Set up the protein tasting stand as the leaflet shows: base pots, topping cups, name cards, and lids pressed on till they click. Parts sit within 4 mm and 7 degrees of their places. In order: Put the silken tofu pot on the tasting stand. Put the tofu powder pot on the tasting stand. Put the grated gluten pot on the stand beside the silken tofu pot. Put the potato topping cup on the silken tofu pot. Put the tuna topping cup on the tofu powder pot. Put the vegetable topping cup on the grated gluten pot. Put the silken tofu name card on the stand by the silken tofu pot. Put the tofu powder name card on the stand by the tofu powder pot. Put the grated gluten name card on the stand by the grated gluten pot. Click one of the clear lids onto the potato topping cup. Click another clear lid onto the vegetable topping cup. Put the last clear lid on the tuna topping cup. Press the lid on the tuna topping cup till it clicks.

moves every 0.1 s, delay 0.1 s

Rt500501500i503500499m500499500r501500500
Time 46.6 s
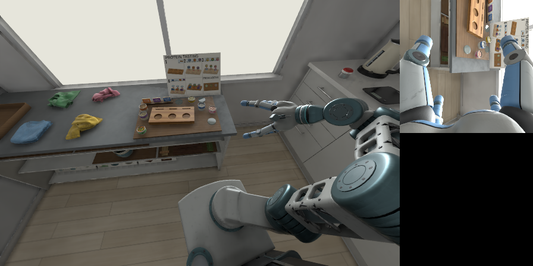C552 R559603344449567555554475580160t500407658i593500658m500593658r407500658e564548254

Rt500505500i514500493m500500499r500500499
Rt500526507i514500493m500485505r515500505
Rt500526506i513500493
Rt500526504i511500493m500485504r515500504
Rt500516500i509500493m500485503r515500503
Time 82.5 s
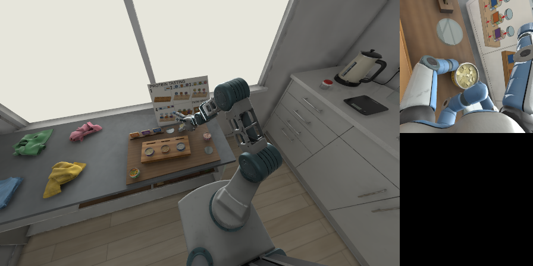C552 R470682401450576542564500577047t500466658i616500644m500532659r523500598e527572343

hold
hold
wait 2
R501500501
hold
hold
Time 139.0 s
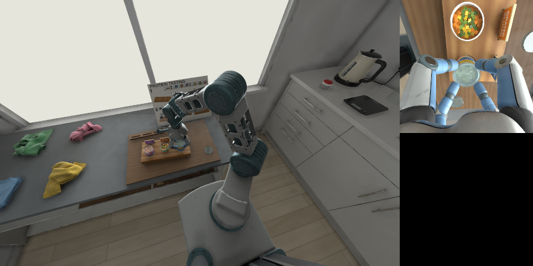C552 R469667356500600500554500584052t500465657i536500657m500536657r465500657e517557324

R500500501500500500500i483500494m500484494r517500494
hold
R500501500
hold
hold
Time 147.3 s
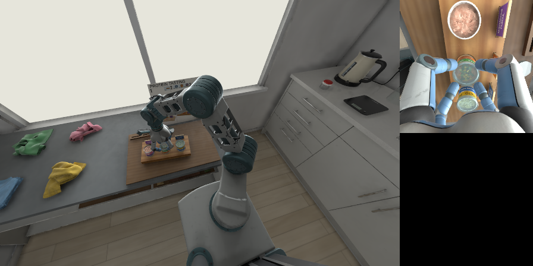C552 R447666351499600500558500581053t500463657i536500657m500535656r464500657e502561325

R501503500499500500500
R500500500500500500500
hold
hold
hold
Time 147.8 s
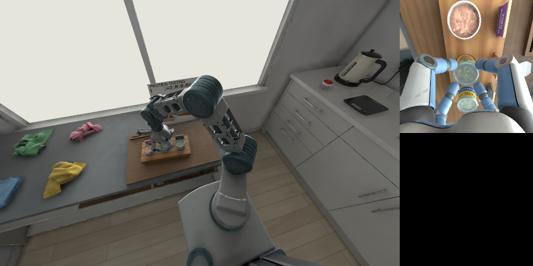C552 R447666351499600500558500581053t500463657i536500657m500535656r464500657e502561325

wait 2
Rt500507498i486500495m501489496r513500495
R500501500499500500500t500511496i480500492m501482493r519500492
R500502500t500512496i479500492r520500492
R500504500m501482493
R500507500t500508498i484500494m501487496r515500495
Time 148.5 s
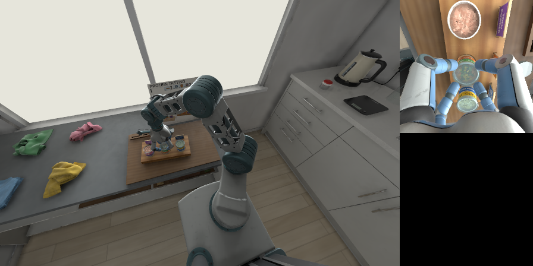C552 R447666351499600499558501581051t500464656i535500656m500534656r466500656e502561326

R500509500t500504499i490500497m501493498r508500497
R501510500t500503499i491500497m501494499r507500498
R501511500t500505499i490500497m501493498r509500497
R501512500i489500497m501491498r511500497
R501510499t500507498i487500496m501490497r512500496
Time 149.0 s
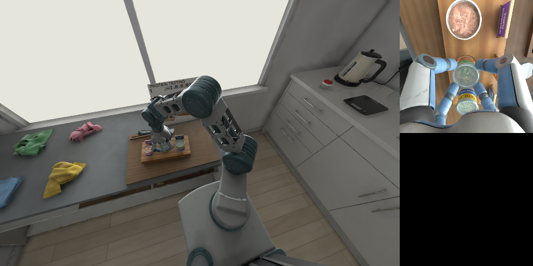C552 R447668351499600500558501581053t500463656i536500656m500535656r464500656e501562326

Rt500508498i487500496m501489497r513500496
Ri485500495m501488496r514500496
Rt500509498i484500495m501487496r515500496
R500501500t500510497i483500494m501486495r516500495
Ri482500493m501485495r518500494
Rt500511496i480500493m501483494r519500493
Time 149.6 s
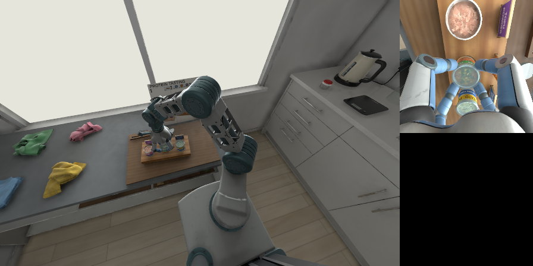C552 R447668351499600500558501581052t500463656i535500656m500534656r465500656e501562326

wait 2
R500501500
Rt500507498i489500496m501490497r511500496
Rt500501500i499500500m500499500r501500500
R501500500t500498500i502500500m500502500r498500500
Rt500496500i504500500m500504500r496500500
R500499500t500496500i504500500m500504500r496500500
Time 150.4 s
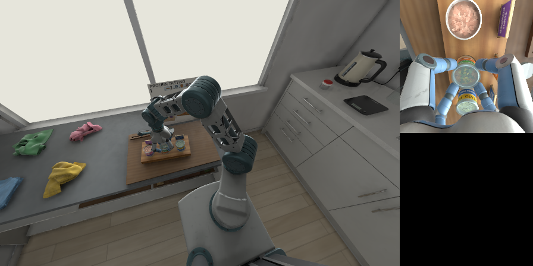C552 R447668351499600499558501581055t500462656i537500656m500536656r463500656e501562326

R500496499
R500491500t500498500i503500500m500504500r497500500
R500485501t500498501i503500501m500505501r497500501
R499482510t500498501i503500501r497500501
R499483526500502499500t500498501i503500501m500503501r497500501
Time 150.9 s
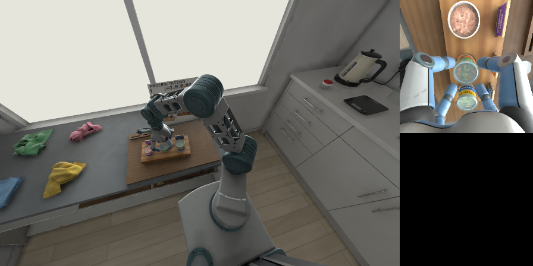C552 R447663353499600500558501581066t500457657i542500657m500542657r458500657e503560326

R499489542500503499500
R499500550500503500500
R499509551500503500500m500501500
R499514551500503500500
R499517550501503500500
